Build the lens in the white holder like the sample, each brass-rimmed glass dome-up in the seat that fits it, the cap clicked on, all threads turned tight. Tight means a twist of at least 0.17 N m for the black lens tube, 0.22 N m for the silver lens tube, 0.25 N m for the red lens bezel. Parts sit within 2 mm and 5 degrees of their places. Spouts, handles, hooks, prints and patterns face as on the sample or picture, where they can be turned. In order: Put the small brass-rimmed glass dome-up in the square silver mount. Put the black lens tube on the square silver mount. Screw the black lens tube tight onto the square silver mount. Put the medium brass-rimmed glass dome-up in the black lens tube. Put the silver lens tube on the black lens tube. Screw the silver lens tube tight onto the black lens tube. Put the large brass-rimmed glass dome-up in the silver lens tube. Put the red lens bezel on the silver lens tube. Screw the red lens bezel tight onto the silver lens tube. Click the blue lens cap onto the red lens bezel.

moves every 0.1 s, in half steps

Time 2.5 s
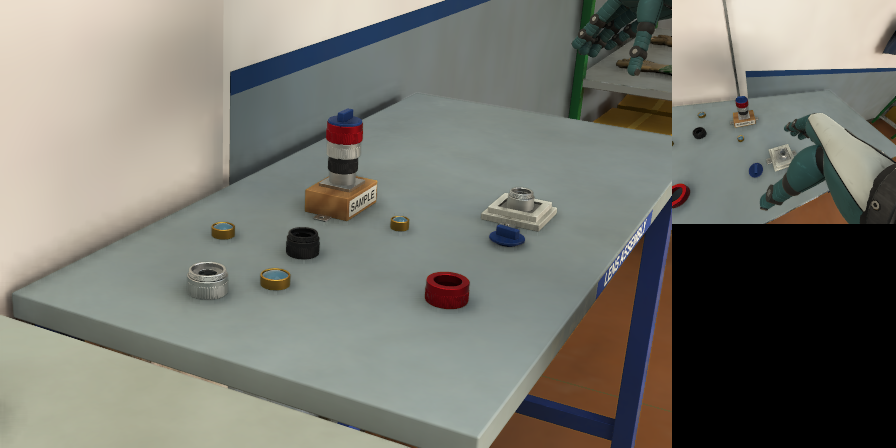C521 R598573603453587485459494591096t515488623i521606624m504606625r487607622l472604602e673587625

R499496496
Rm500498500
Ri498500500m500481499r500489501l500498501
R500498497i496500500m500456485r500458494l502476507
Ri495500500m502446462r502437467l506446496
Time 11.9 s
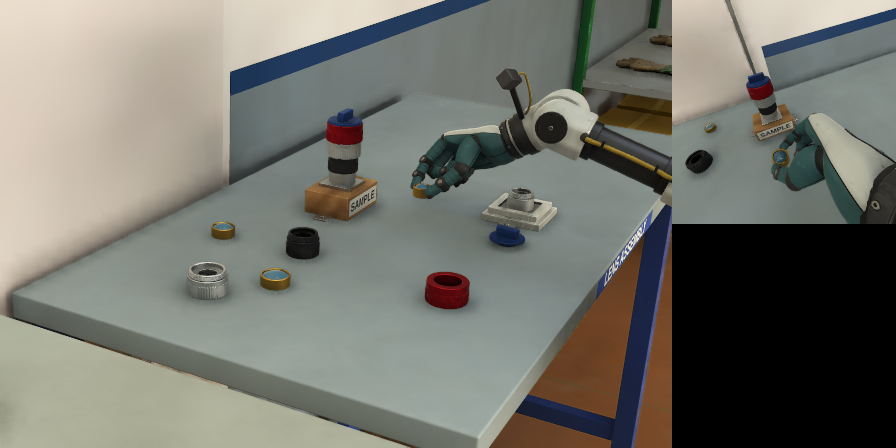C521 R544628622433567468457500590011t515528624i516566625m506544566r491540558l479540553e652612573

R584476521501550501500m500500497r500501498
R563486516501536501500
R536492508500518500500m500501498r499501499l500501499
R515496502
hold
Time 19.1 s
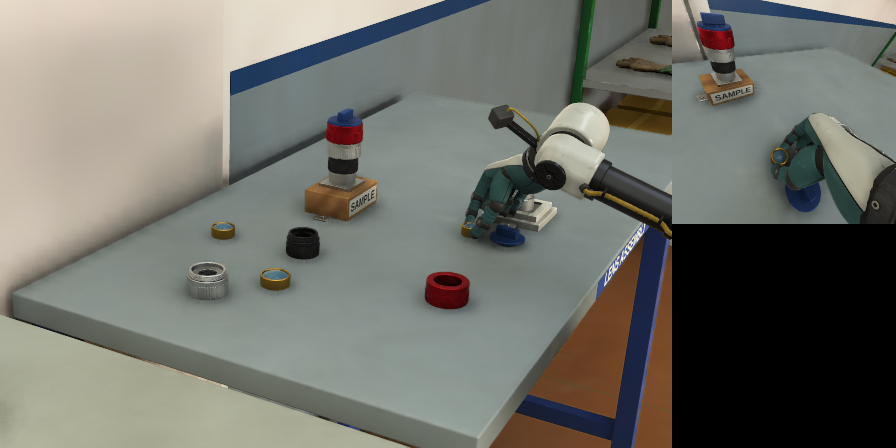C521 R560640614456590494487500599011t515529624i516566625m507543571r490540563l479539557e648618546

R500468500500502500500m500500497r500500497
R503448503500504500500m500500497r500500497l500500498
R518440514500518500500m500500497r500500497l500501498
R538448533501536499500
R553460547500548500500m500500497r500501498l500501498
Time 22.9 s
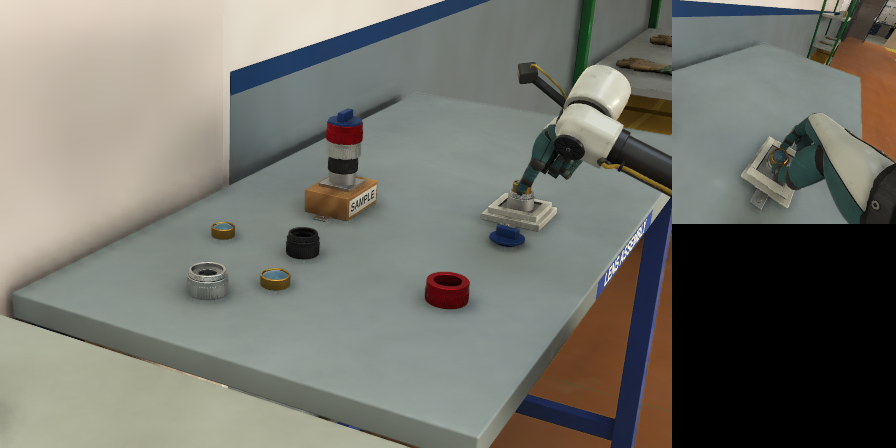C521 R581630635459590513531500595012t515529624i515566625m507545563r490542556l478542551e657615562

R499504499
R499502499
hold
hold
Rt500507498i501493498
Rt499500500i500499500
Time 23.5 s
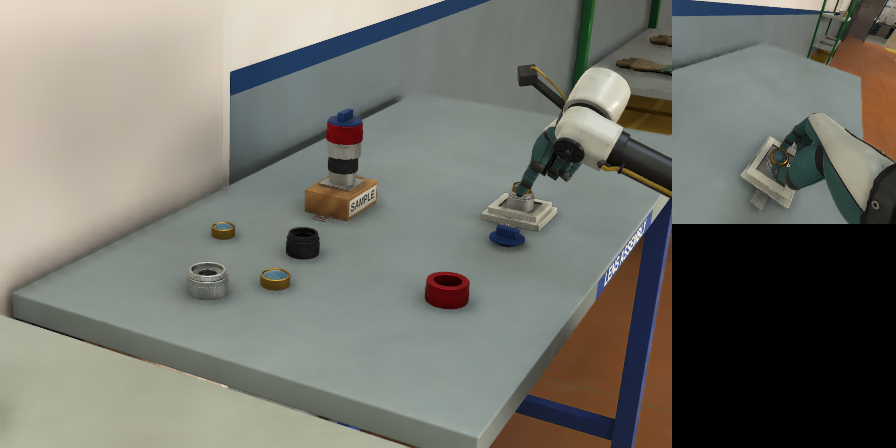C521 R581631635459590513531500595012t515529624i515566625m507545563r490542556l478542551e657615562

Rt500498500i500502500
Rt500496500i500504500
Rt500493500i500507500m500499503r500499502l500499501
Rt500492500i500507500m500499507r500497503l500500503
Rt500496500i500503500m500498507r500499506l500499504
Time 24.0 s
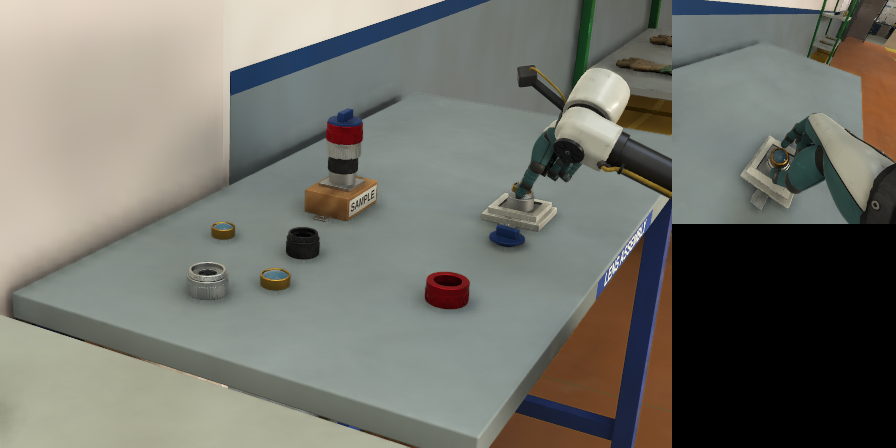C521 R581631635459590513531500595023t515521624i515574625m507544566r490541558l478541553e657615562

Rm500500506r500499504
R500490497i500499500m500500505r500500503l501497504
R500482497r500500502l501498503
R497468497500494500500r500500502l501499503
R493452495500486497500r500500502
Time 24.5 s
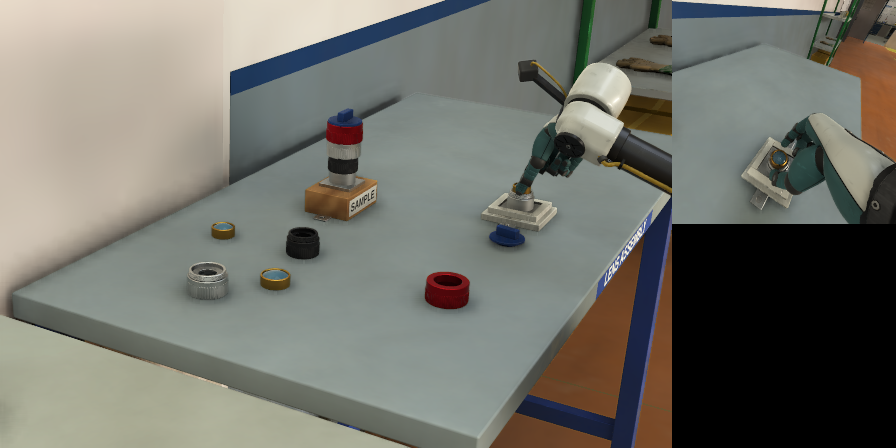C521 R581628635459590513530500596024t515520624i515574625m507543574r490540564l479539558e657615563

R482446492499472493500r500500502
R468454486498456489500r500500502
R454466479498446486500
R450474475499446484500
R453482475501454489500
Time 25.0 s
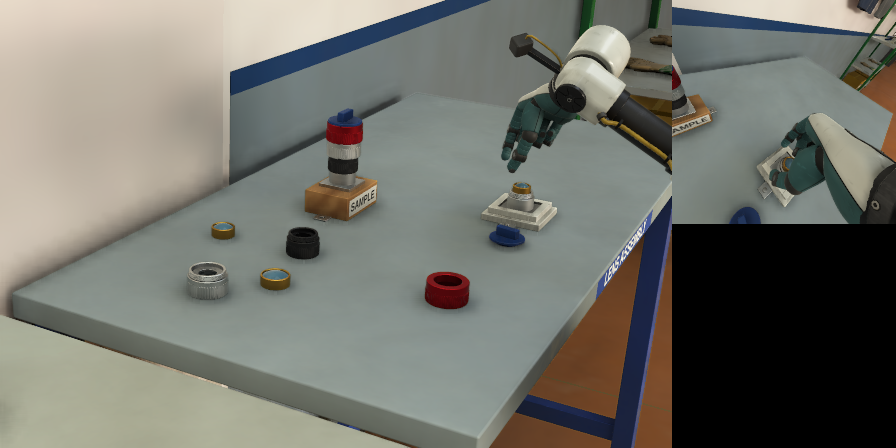C521 R573619631466594497493500600024t515520624i515574625m507543574r490540566l479539559e651612569

R464486481502470493500
R478492488502484496500
hold
hold
hold
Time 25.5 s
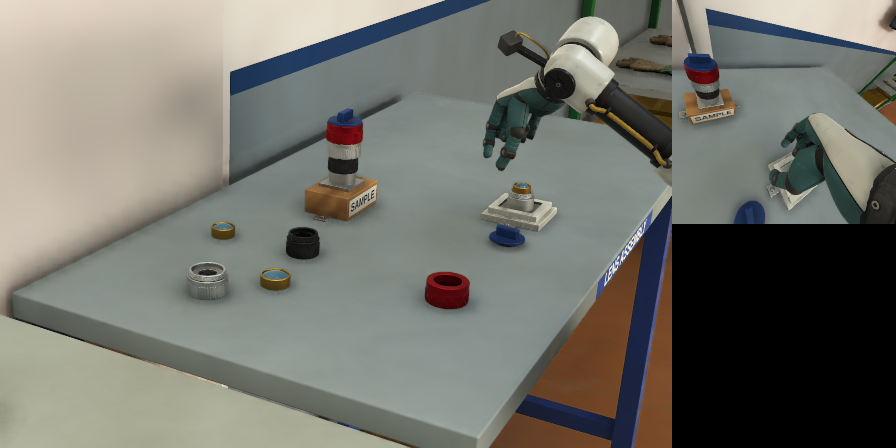C521 R568617628471595493478500598024t515520624i515574625m507543574r490540566l479539559e647611568

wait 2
R500496497t500497501i500505501m499500505
Rt500487502i502515502m498505523
Rt500477500i504523500m498528543
Rt501474498i506521499m501552543
Rt501481497i504514498m501551525
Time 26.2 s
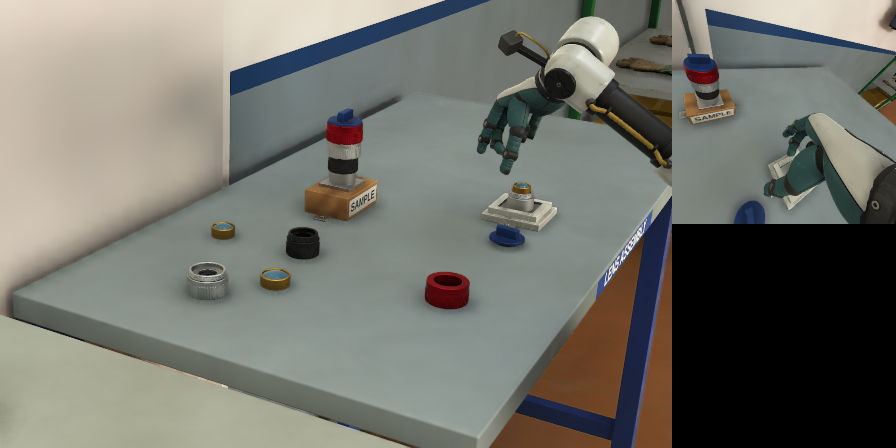C521 R568617628471595493478500598071t515498625i520597626m505570619r490540566l479539559e647611568

Rt500490498i504509498m501535506
Rm501516500
Rm500507499
R499496496t500506501i501494501m500494499
R488498489500496500500t500511501i500488501m500489500
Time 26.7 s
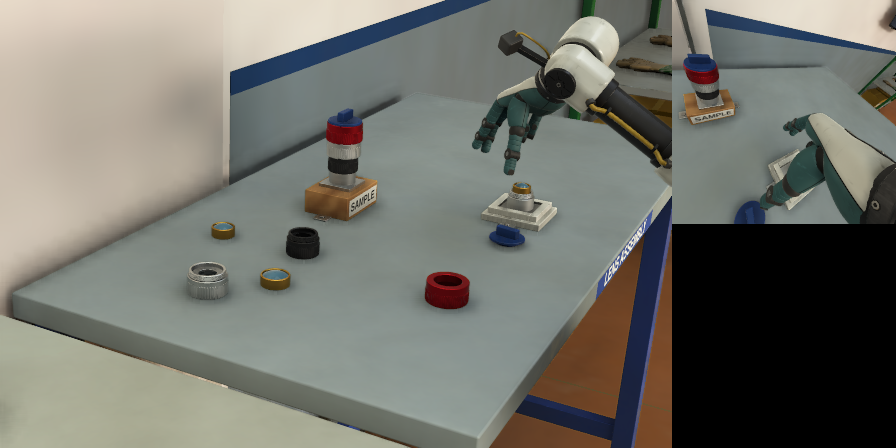C521 R568617628471595493478500598096t515489623i524604625m506604625r490540566l479539559e647611568

R468500480500490497500t500515501i500487500m500488500
R437502466502478493500t500513500i500489500m500488500
R409502453503464492500t500502500i500499500m500499500
R387504440506450489500t500514500i500493500m500493500r500500499l500501499
R379506434508438488500t500505500i500495500m500495500r500501500l500500501
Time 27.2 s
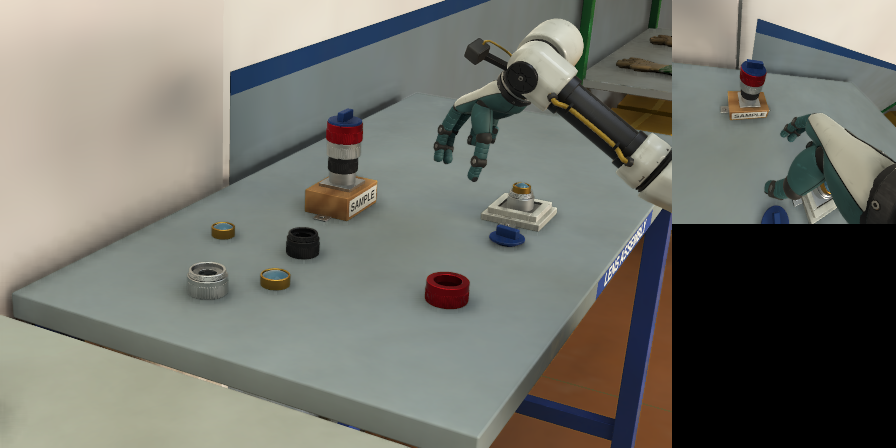C521 R550619619479597489455500589068t515506625i524589625m506590625r490540566l479539559e629609559

R375506433511430488500l500500501
R377504433513428488500t500510499i500494500m500494499r500500499l501500500
R375504430516426488500t500499500i500499500m500499500r500499500
R375506430516428491500
R382510434514438495500r500500501
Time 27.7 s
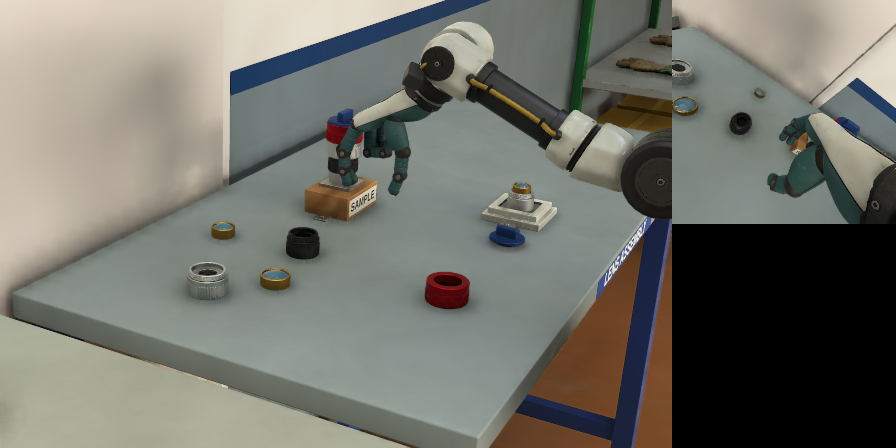C521 R518621601497600493410501544056t515512624i524583625m506584625r490540566l479539559e605595552

R393516438513446496500i500501500l500500501
R416522449510462499500
R442522466506476500500
R470518481503488500500
R486508491501494501500
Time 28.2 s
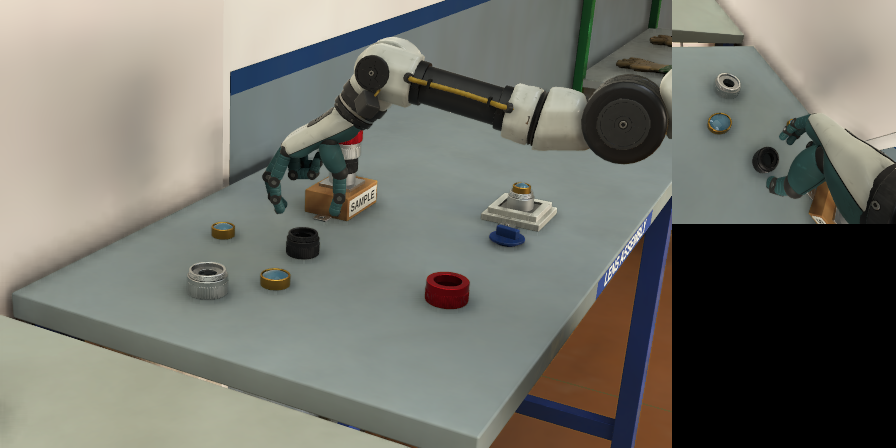C521 R499627590501600500401501514059t515510624i524584625m506584625r490540566l479539560e592580551

hold
hold
hold
hold
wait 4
R501508499
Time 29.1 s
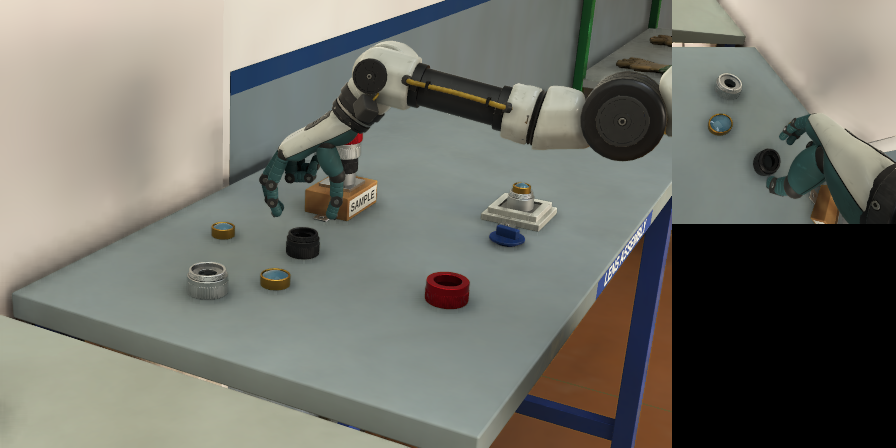C521 R498627590500600500401500514059t515510624i524584625m506584625r490540566l479539560e592580551

R500520497
R502536496
R502542496
R503538497
R501524499
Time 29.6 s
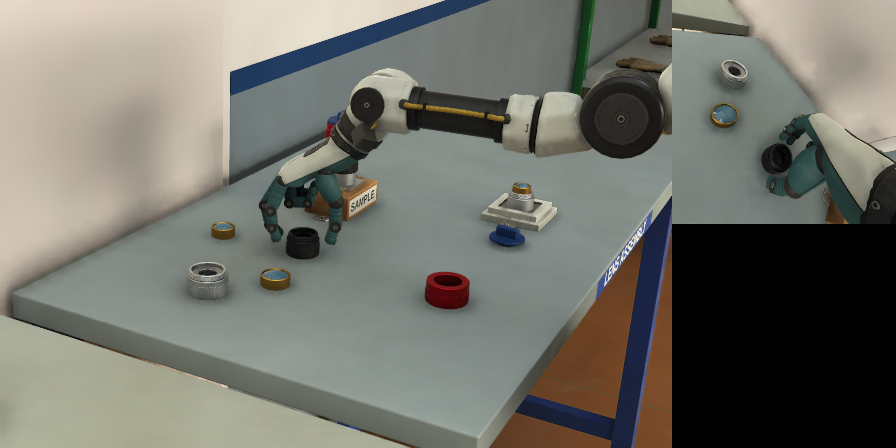C521 R498637590500600500401500513059t515510624i524584625m506584625r490540566l479539560e592579552

R501512499
R500506497t500506500i500494500m500494500
Rt500512500i500488500m500488500
Rt500512500i500488500m500488500
Rt500501500i500499500m500499500
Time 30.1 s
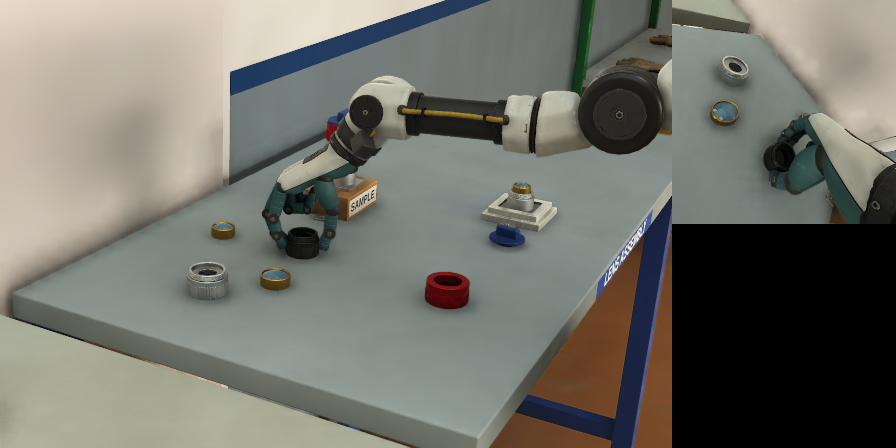C521 R498639590500600500401500514041t515518625i524574626m506574626r490540566l479539560e591578552

Rt501508499i500497499m500498499r500500498l500500498
Rt501517496i499493498m500494497r500500497l500500497
R503494497t502522495i499489498m500490497r500500497
R503484497r500500497l501500497
R503472497t501521495i499487498m500488498r500500497
R511454501500496500500r500500497l501501498
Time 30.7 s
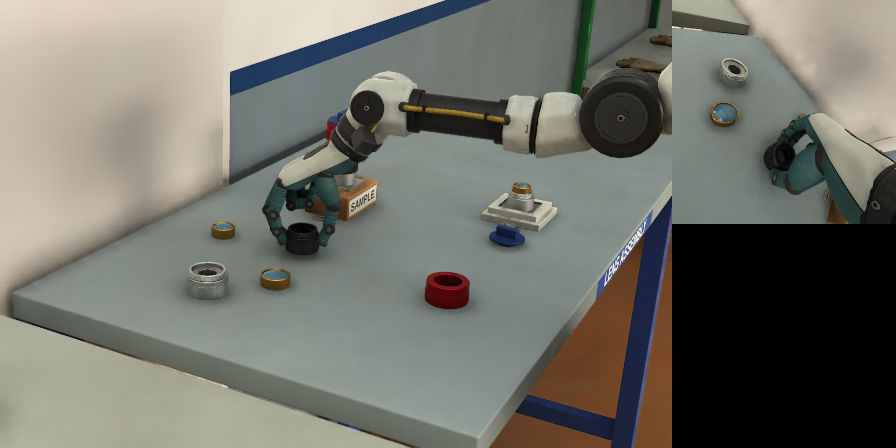C521 R498637590500600500401500514038t515521624i524574625m506574625r490540562l479539556e592579552

R525442510500490500500r500500497l500501498
R555446528500478500500
R586460544500466500500t502522494m499489496r500501497l500500498
R605474554500454500500
R608482557500448500500l500501498
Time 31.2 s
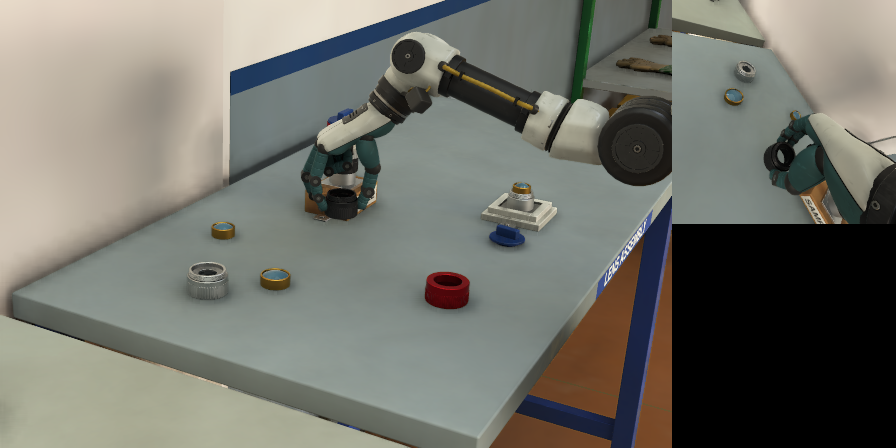C521 R511626597500600500400500495037t515520624i524573625m506573625r491540558l479540553e602590559

R606486555500450500500m500490497r499501499
R598486552499458499500
R573488536499472499500
R546492521499486499500t503522495r500501499l500501499
R519496507499494499500
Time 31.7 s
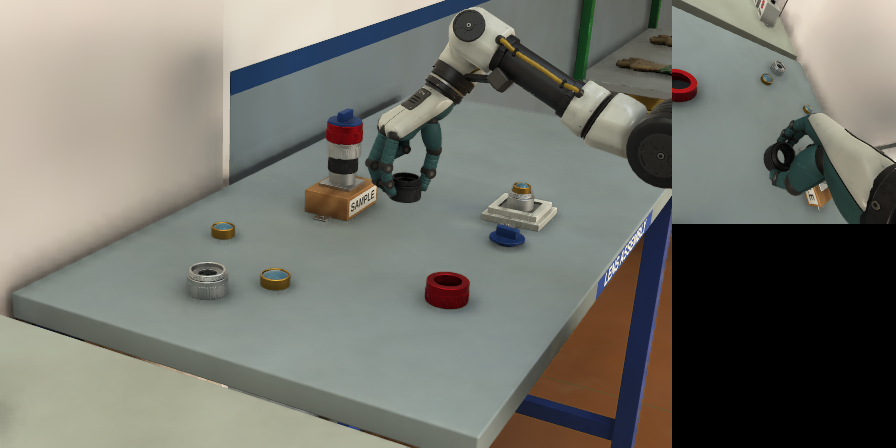C521 R534624610500600500408500461037t515520624i524573625m506573625r490542557l478541551e615593573

R507496502
hold
R501496499
hold
R507494502
R521492508500496500500
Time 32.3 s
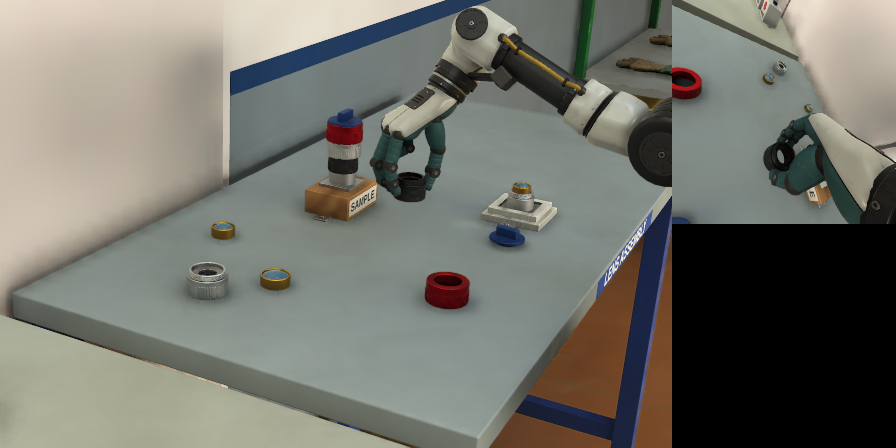C521 R536624611500600500408500460037t516520624i524573625m506573625r490542556l478542551e616593574

R544488519500490500500
R572482535501480501500
R594478550500472500500
R609474558500464500500
R616474560500458500500
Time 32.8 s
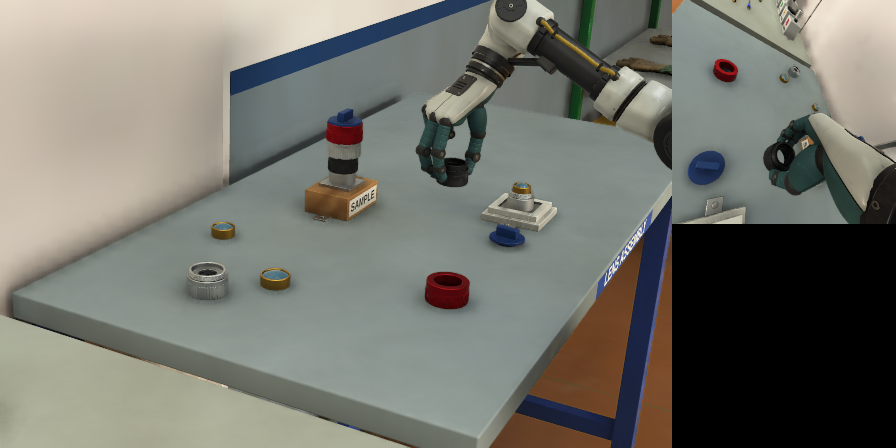C521 R554620621500600500418500443037t516520624i524573625m506573625r490542556l478542551e629592586

R617474561500458500500
R608480557499464499500
R595494549499472499500
R566510532499482499500
R533522513500492500500
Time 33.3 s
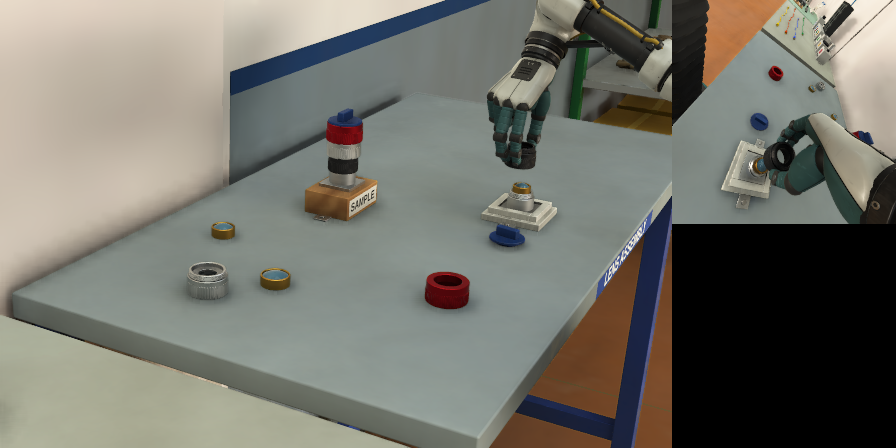C521 R578618635500600500437500423037t516520624i524573625m506573625r490542556l478542551e644585599

R508522500t501522495r500501500
R500514497
hold
R500498497500500500500
hold
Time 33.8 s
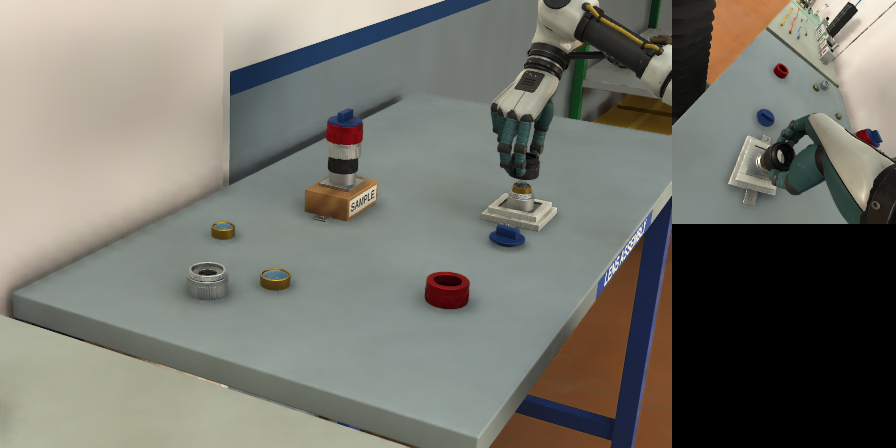C521 R580622636500600500438500421037t515520624i524573625m506573625r490543556l478542551e644585598

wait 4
R502494496
hold
hold
hold
R500502497
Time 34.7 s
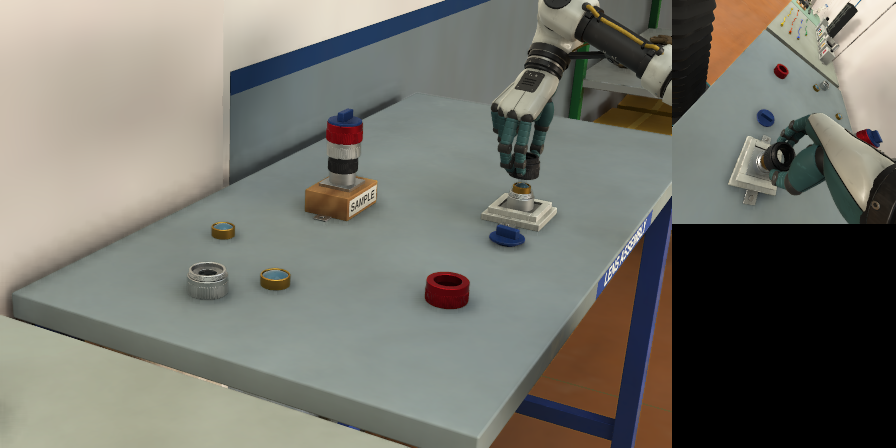C521 R580622636500600500438500421037t515520624i524573625m506573625r490543556l478542551e644585598

R502508496
R502514496
R503516497
R502516496
R500514497i497488497
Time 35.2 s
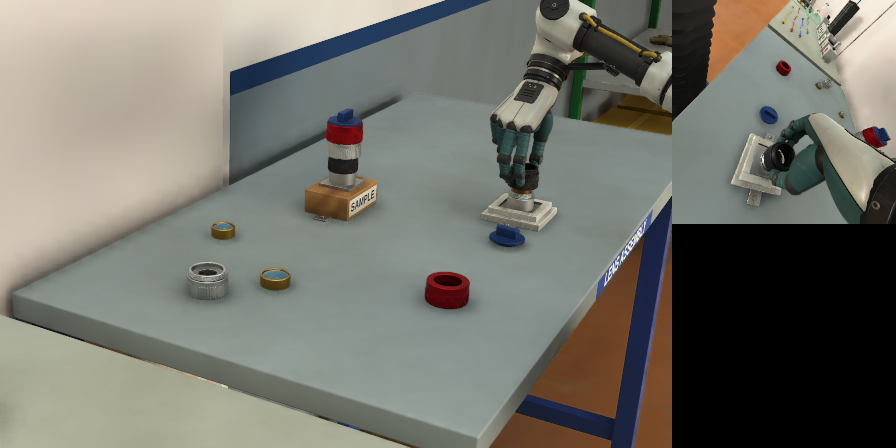C521 R581627636500600500438500421037t515520624i524573625m506573625r490543556l478542551e644587597

R500512497
R500510497
R502508496
R502504496
hold
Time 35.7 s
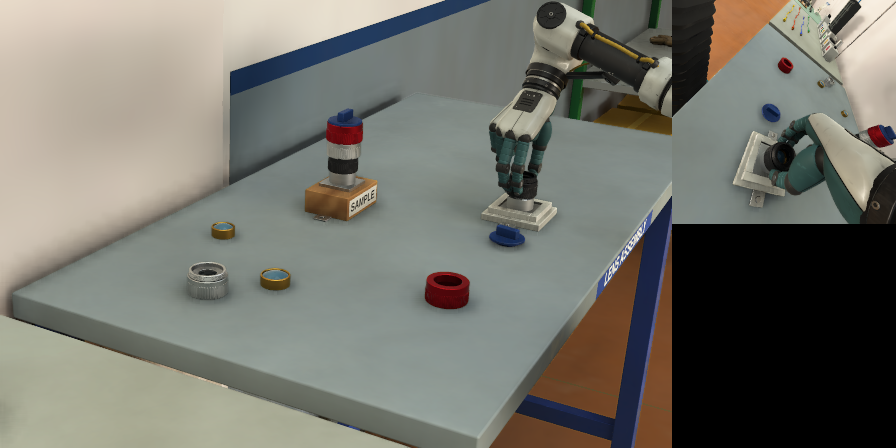C521 R580630636500600500438500421038t515520624i523573625m506573625r490543556l478542551e643587596

R501498499
hold
hold
R501498499500522500500t501527493i499486497m501488496
R501498499500548500500t503538486i498480494m500482493
R501498499501574499500t503540485i498479494
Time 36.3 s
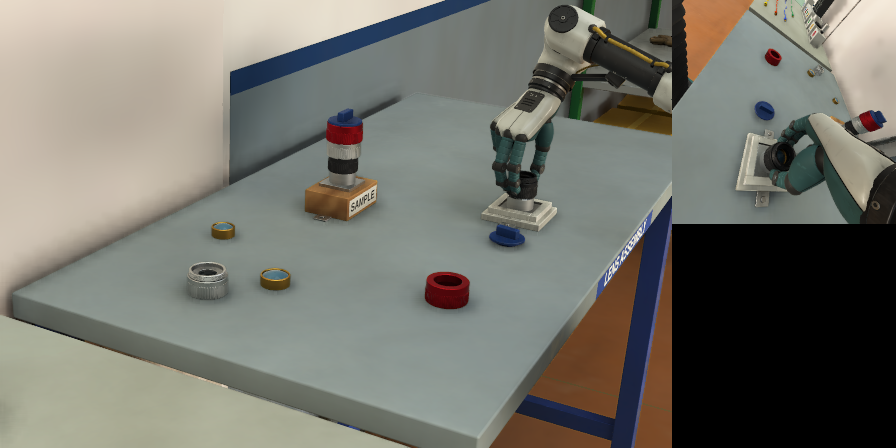C521 R581630636500600500423500437037t515521624i523573625m506573625r490543556l478542551e649589597

R501498499500592500500t504539485
R500498497501600501500t504538486
R500498497501600501500t503535487i498481495m500483494
R500498497501598501500t503533489i498482495m500485495
R500498497501598501500t503530491i498484496m500486495
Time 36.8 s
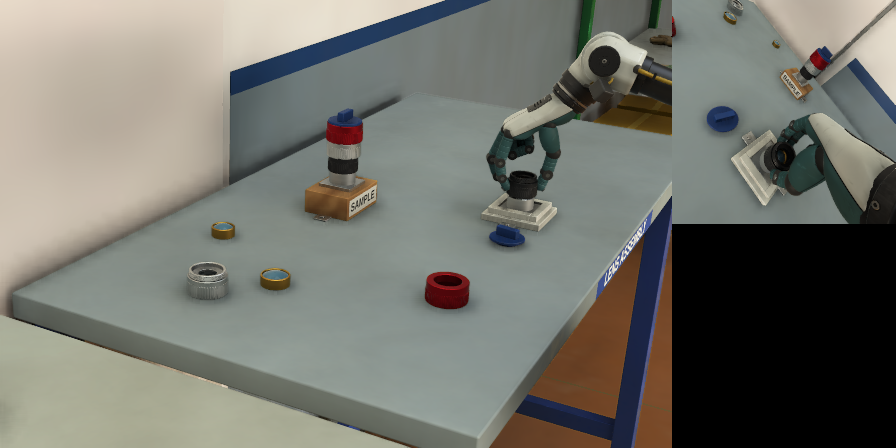C521 R581630636500600500402500517037t514521624i524573625m507573625r490543556l478542551e670595592

R500498497500598500500t503527492i497485497m500487496
R499498499500604500500t502526493i497486497m500488496
R499498499500610500500t502524494i498487497m499489497
R499498499501612499500
R499498499501614499500
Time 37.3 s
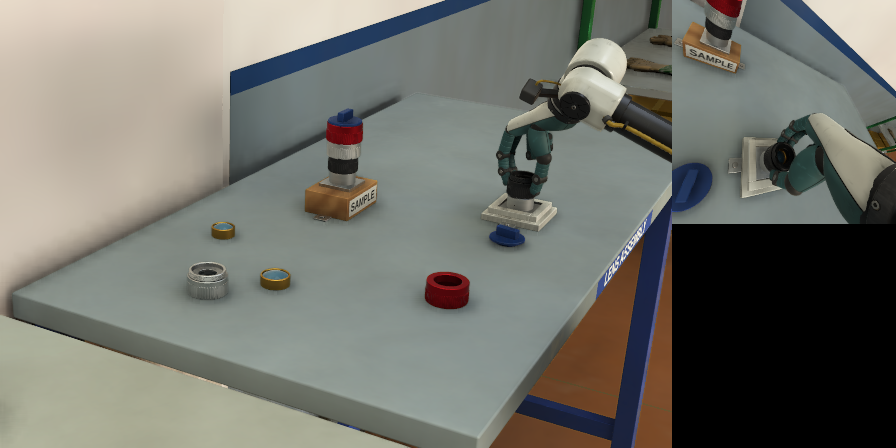C521 R581630636500600499457500590037t514520624i524573625m506572625r490543556l478542551e658609575

R500498497501616499500t503528492i498486497m500488496
R500498497501614499500t503531490i498485496m500487495
R499498499500596497500t504533490i498483496m500486495
R499496499500572497500t504535489m500485495
R500496497501542499500t505535488i497482495
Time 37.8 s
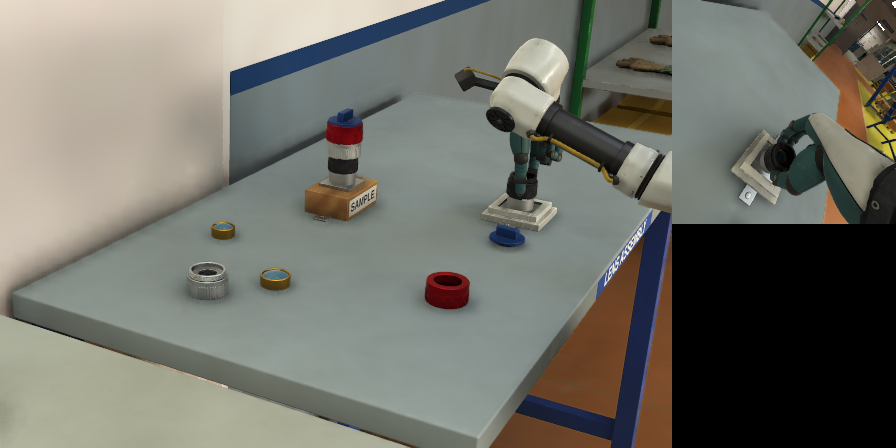C521 R581630636500600500536500593037t514520624i524572625m507572625r490543556l478542551e633608565

Rt505533489i497484496
R500496497500504500500t505532490m499486495
Rt505531491i498485496m500487496
hold
Rt504529491
Rt503523494i499488497m500490497
R500494497500498500500t501509498i499495499m500496499
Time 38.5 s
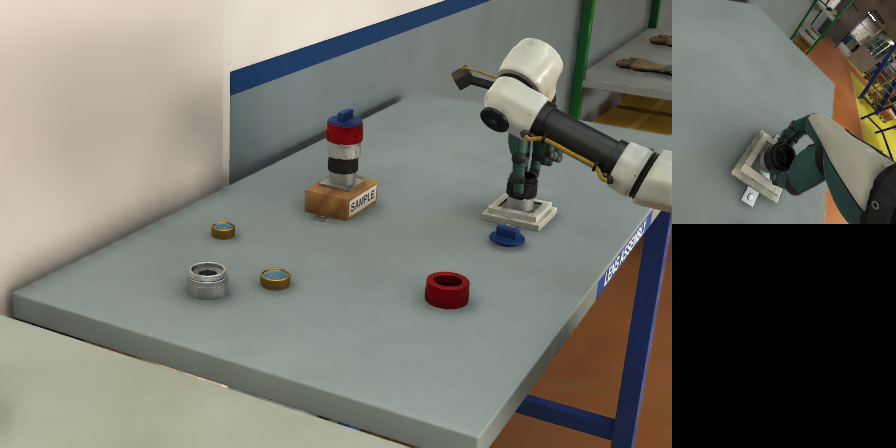C521 R581630635500600500539500592037t514520624i523573625m507573625r490543556l478542551e631608565

R500492497500496500500t500499500i500501500m500501500
R501492499500492500500t500497500i500503500m500503500
R501494499500482500500t500496500i500505500m500505500
R502496496500452500500t500494500i500506500m500507500r500500503l500499501
R503496497500420500500t500496500i500503500m500503500r500499504l501498505
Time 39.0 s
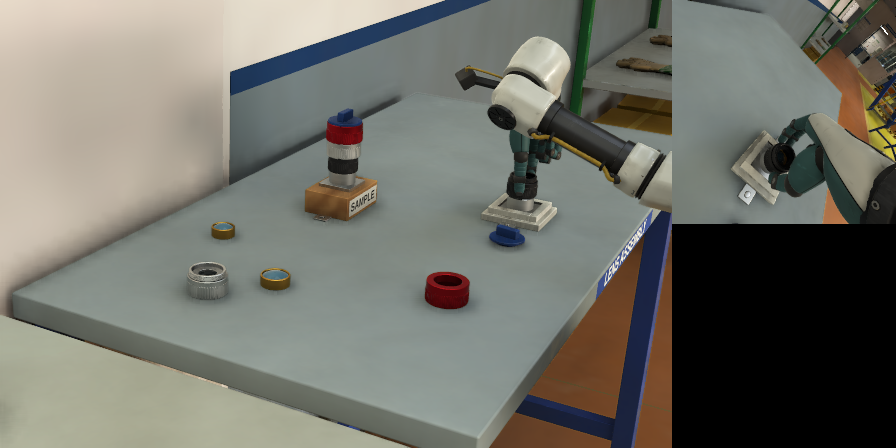C521 R580629635500600500523500597049t514515624i524578625m507579625r490543557l478542551e635609565

R503496497500402500500t500499500r500498507l500498504
R501496499501398501500r500499504l501499506
R500496497501398501500t501501500r500500503
R500496497499396501500r500500502l501499504
R500496497499396501500t500501500l500500502
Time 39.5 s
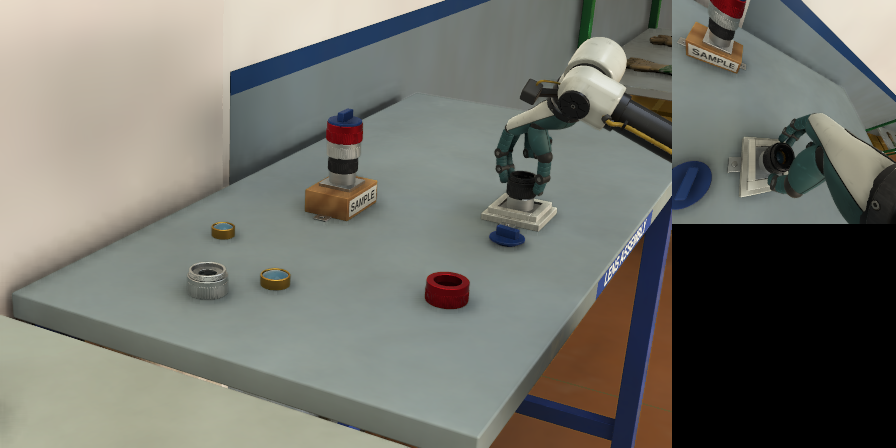C521 R581629636501600500438500578050t515514624i524579625m507579625r490541564l479539559e660608577

R500496497499396501500t500501500r500499501l500500501
R500496497499400501500r500499501
R500496497499404501500r500499501
R499496499499406501500
R499496499499408501500r500500501
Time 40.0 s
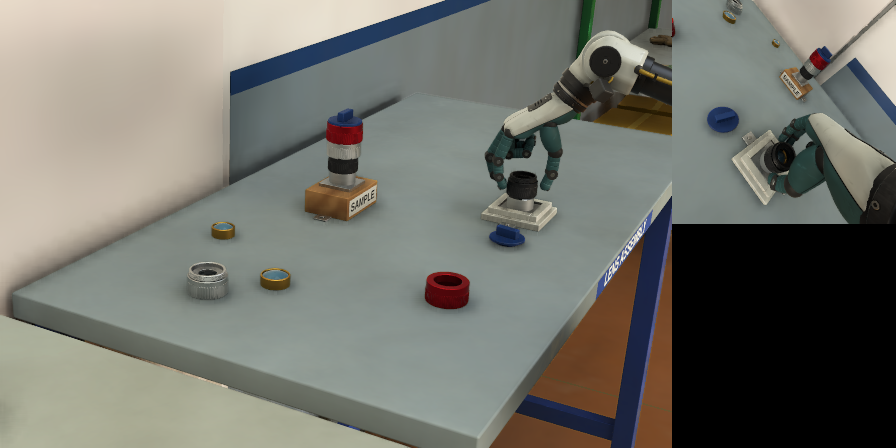C521 R581629635501600500400501502050t515514624i524579625m507579625r490540565l479539559e670594593

R500496500499404501500
R500496500499400501500
R499496499499406501500
R499494496500424500500
R500496494500448500500t500511500i500489500m500489500
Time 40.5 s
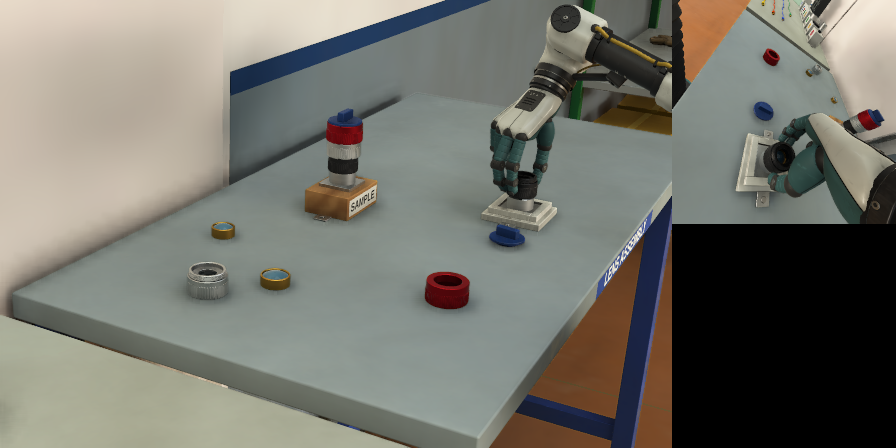C521 R581629636500600500429500429050t515514624i524579625m507579625r490540566l479539560e648589597

R502496496500474500500t501511499i500495500m500495499r500500499l500500499
R503498497501500499500t500499500i500497500m500497500r499500500l500499500
R503500497501522499500t500513497i499494498m499494498r500500499l500500499
R503500497500550500500t502530491i498484496m499485495r500500497l500500498
R501500499501580501500t505545482i498478494m499478492l501500497
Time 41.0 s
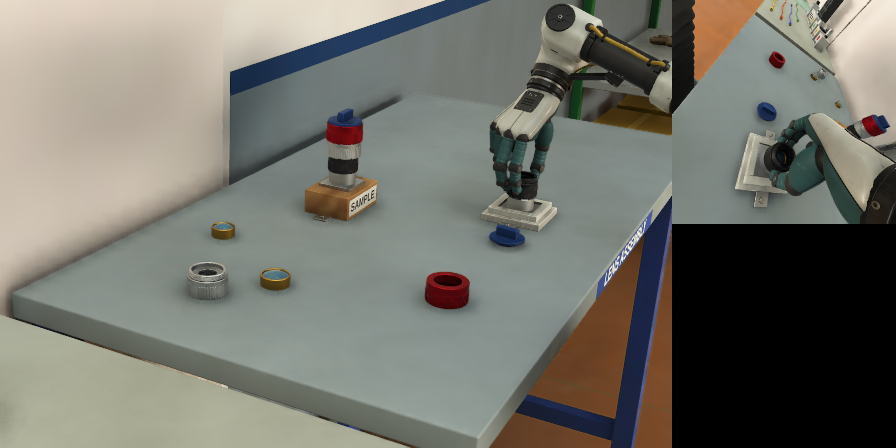C521 R581630635500600500426500433038t514520624i524573625m506573625r490540565l478539558e650589596

R501498499501596501500i498478494r500500497l501501497
R500498497500598500500i497477493m500478492r500500497
R500498497500596500500r500500497l500501498
R499498496500596500500t506542483i497477494r500500497l500500498
R499498496501596501500t506540484i497478494m499479492r500501497l500500498
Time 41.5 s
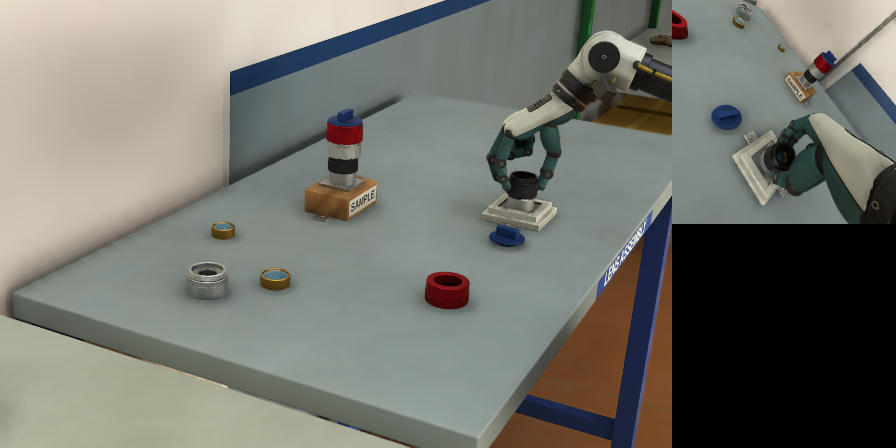C521 R581630635501600499401501511036t514521624i524573625m507573625r490540560l479540554e671595592

R499498499501600501500t505538486i497480495m499481493l500501498
R499498499501602499500t505535487i497482495m499482494r500501498l500501498
R499498499501604499500t505533489i497483496m499483495l500501498
R499498499501606499500t505531490i497484496m499484495r500501499
R499498499501606499500m500485495
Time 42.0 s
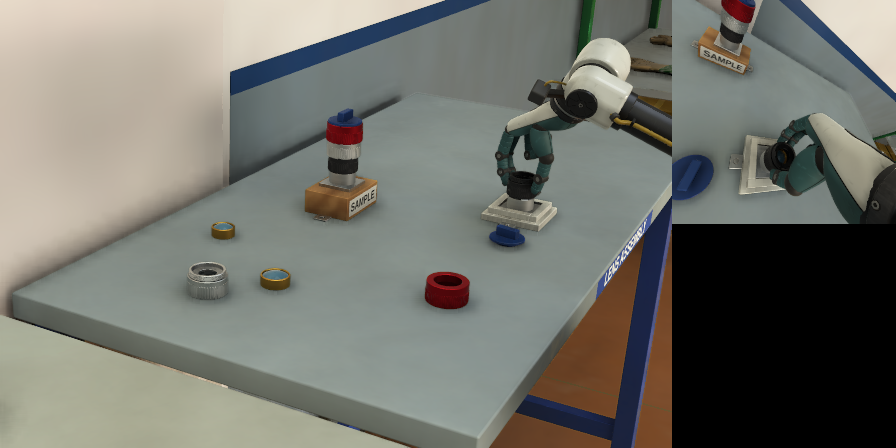C521 R581630635499600500448500585037t515521624i524573625m506573625r490541557l478541551e658609574

R499498499500606497500t503530491m500486495r499501499
R499498499500606497500i498484496r499501499
R500498497500600497500
R500498497501576499500t503532490
R500498497500546497500t504534489i498483496m500484495
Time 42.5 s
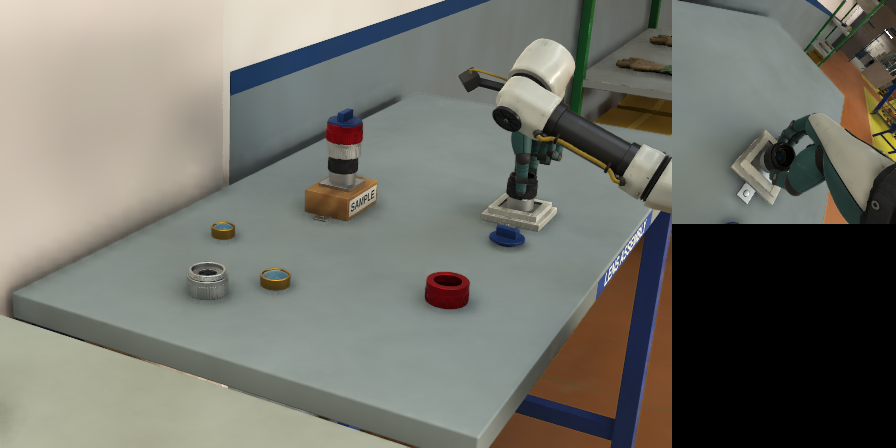C521 R581630635499600500530500595037t515520624i523573625m505572625r490543556l478542551e634609565

R500498497500520497500t504535488i498482495m500483494
Rt504536487i498481495
R500498497500500500500
hold
Rt504534489i498482496
R500496497t502517497i499491499m500492498
R500494497500498500500t500499500i500501500m500500501
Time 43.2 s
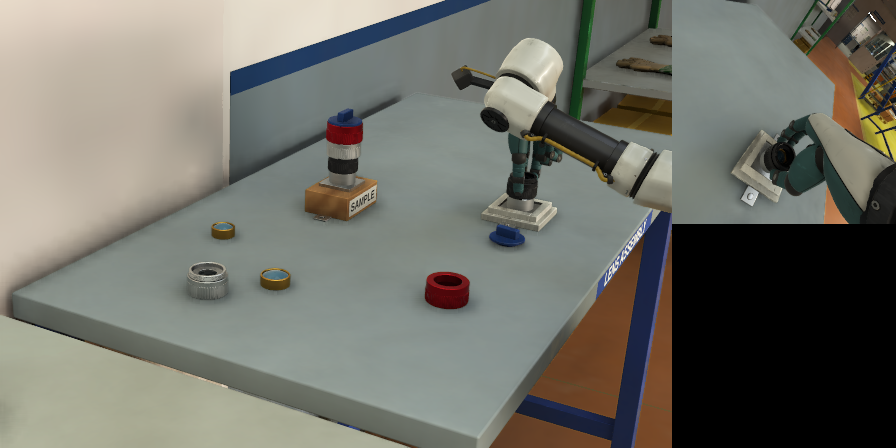C521 R581630635500600500539500592037t515520624i524573625m505573625r490543556l478542551e631608565

R500492497500494500500t500498500i500502500m500502500
R501494499500488500500t500497500i500504500m500504500
R501494499500462500500t500494500i500506500m500506500r500499502l500499501
R501496499500428500500i500504500m501506500r500499504l500499503
R503496497500406500500t500498500m501502500r501497505l501497504
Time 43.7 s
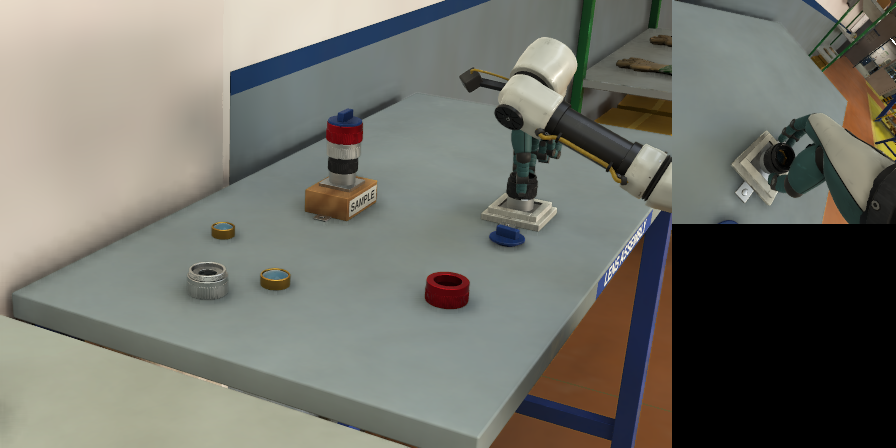C521 R580629636501600500512500599051t515513624i524579625m506579626r490541558l478541552e638610566

R503496497501398501500t500501500r500499506l501499505
R500496497501396501500
R500496497499396501500r500501503l500500503
R500496497499396501500r500500502
R500496497499396501500r500500502l500500502
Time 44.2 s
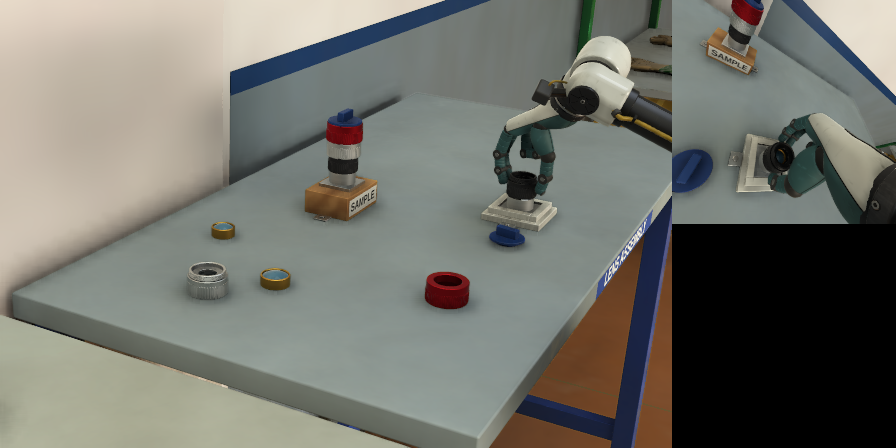C521 R581629636501600500428501570050t515514624i524579625m506579626r490541565l478539558e664606580

R499496496499398501500
R500494497499402501500
R499494499500406503500
R500496500499406501500
R500496500499406501500
